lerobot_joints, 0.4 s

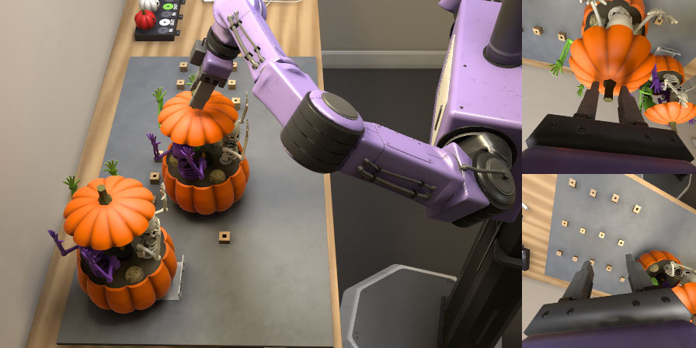R joints 119 24 65 63 -22 -115 25, 601 -174 304, -4 -1 -100, -74 68 2, 56. L joints 126 22 66 89 70 93 -129, 588 88 311, 42 13 -90, -29 96 0, 34. Torso joints 773. Base. Camera 222 895 1100, 19 -62 -76, -96 -27 -2
{"right_j1.pos": 119.0, "right_j2.pos": 23.6, "right_j3.pos": 64.9, "right_j4.pos": 63.5, "right_j5.pos": -22.5, "right_j6.pos": -114.7, "right_j7.pos": 24.9, "right_grip.pos": 60, "left_j1.pos": 125.8, "left_j2.pos": 22.3, "left_j3.pos": 66.3, "left_j4.pos": 89.1, "left_j5.pos": 70.0, "left_j6.pos": 92.7, "left_j7.pos": -128.6, "left_grip.pos": 37, "t1.pos": 772.9, "forward.pos": 0.0, "left.pos": 0.0, "turn_left.pos": 0.0}

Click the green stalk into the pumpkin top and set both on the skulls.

{"right_j1.pos": 119.0, "right_j2.pos": 23.7, "right_j3.pos": 64.9, "right_j4.pos": 63.6, "right_j5.pos": -22.5, "right_j6.pos": -114.6, "right_j7.pos": 25.0, "right_grip.pos": 60, "left_j1.pos": 133.0, "left_j2.pos": 21.8, "left_j3.pos": 68.4, "left_j4.pos": 89.2, "left_j5.pos": 73.5, "left_j6.pos": 99.6, "left_j7.pos": -132.6, "left_grip.pos": 37, "t1.pos": 772.9, "forward.pos": 0.0, "left.pos": 0.0, "turn_left.pos": 0.0}
